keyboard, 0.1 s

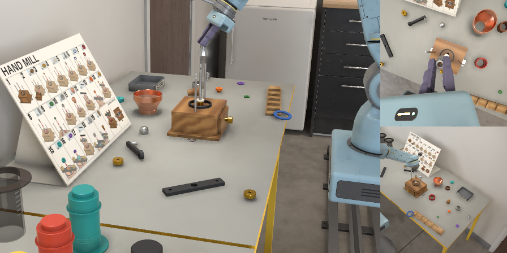R 39 293 1479, -57 81 -16, -28 -1 96, 14. Base. Camera 1312, 1 35 94, 100 -2 0

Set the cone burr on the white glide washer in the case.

> a1 f4 x14
